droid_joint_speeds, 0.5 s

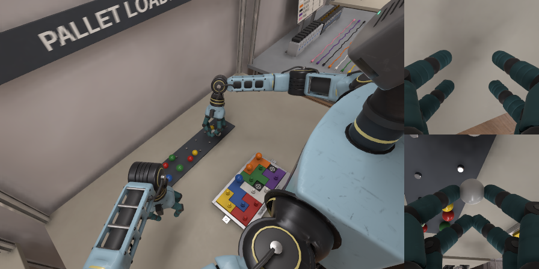R joints 56 33 -64 75 -96 79 16, 515 -114 945, -12 40 -91, -96 -30 -1, 21, tips 19 -18 131, 19 19 131, -19 7 130, -19 -5 131. L joints 83 73 -97 127 -100 81 -71, 375 263 1009, 0 0 -100, -58 -81 0, 40, tips 18 28 131, 19 -28 131, -19 -28 131, -19 28 131. Torso joints 813. Base. Camera 92 326 1651, 49 -43 -76, -73 -68 -8

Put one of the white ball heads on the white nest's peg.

[-0.19, 0.19, -0.17, 0.94, -0.08, 0.06, 0.14, 0.95, 0.000, 0.005, -0.002, 0.000, -0.009, -0.004, 0.000, -0.008, -0.004, 0.000, 0.007, -0.004, 0.00, 0.00, 0.00, -0.01, 0.00, 0.00, 0.00, 0.64, 0.000, 0.000, 0.000, 0.000, 0.000, 0.000, 0.000, 0.000, 0.000, 0.000, 0.000, 0.000, 0.000, 0.000, 0.000, 0.000]
